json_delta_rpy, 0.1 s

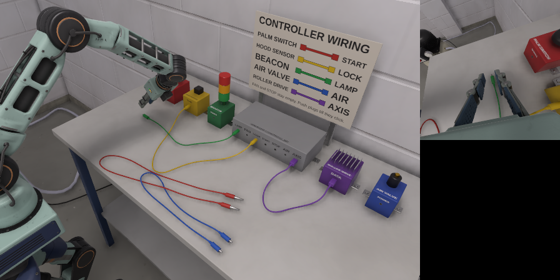R 598 151 90, 2 67 -74, 100 -4 -1, 29. Base. Camera 2 -702 755, 57 50 -65, 66 -75 0

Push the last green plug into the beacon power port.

{"arm": {"position": {"x": 0.3, "y": 0.4, "z": -3.5}}}
